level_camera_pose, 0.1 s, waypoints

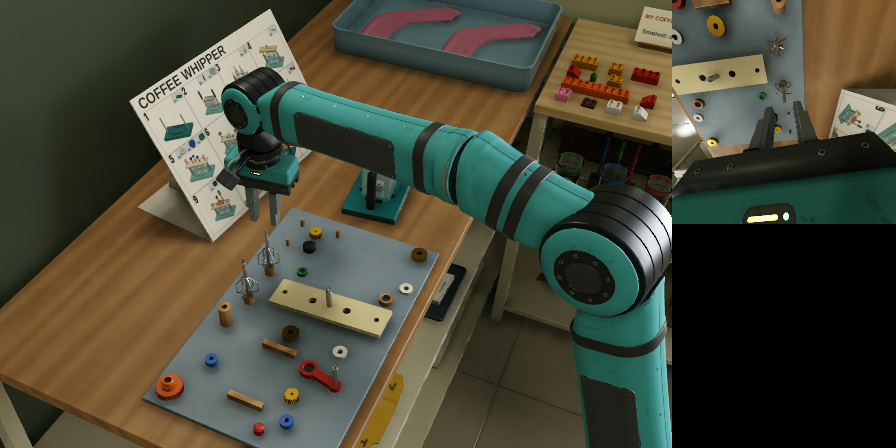R -115 835 958, 0 100 0, -95 0 32, 26. Camera 980, 0 67 75, 100 -1 0
R471709489500600500405500532026

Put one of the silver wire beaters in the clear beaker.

R471709489500600501405500532024
